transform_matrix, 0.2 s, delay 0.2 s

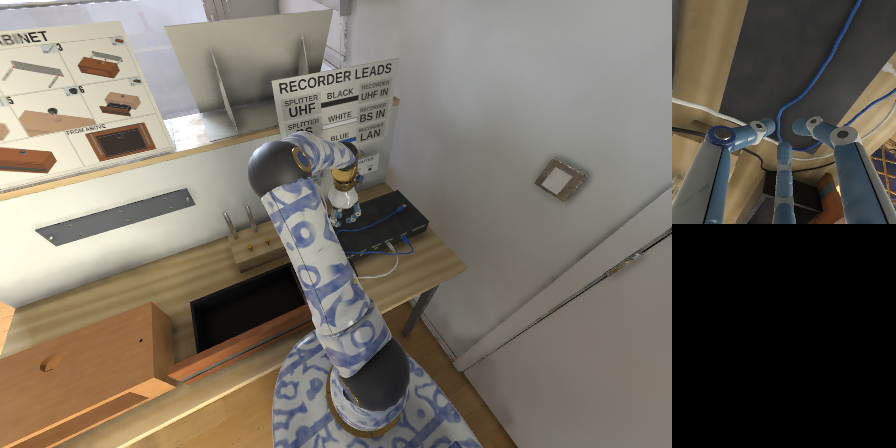R 492 -242 918, 2 0 -100, -98 19 -2, 25, tips 0 -20 146, 17 10 145, -18 10 146. Base. Camera 5 107 1568, 55 -37 -75, -55 -83 0
matrix: -0.192 -0.981 0.020 0.492 -0.981 0.192 -0.005 -0.242 0.001 -0.020 -1.000 0.918; gripper: 0.025; thumb: 0.000 -0.020 0.146; index: 0.017 0.010 0.145; middle: -0.018 0.010 0.146
base: 0.000 0.000 0.000

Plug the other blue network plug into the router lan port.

matrix: -0.402 -0.906 0.132 0.502 -0.915 0.394 -0.082 -0.276 0.023 -0.154 -0.988 0.928; gripper: 0.019; thumb: 0.000 -0.017 0.146; index: 0.013 0.008 0.145; middle: -0.013 0.008 0.145
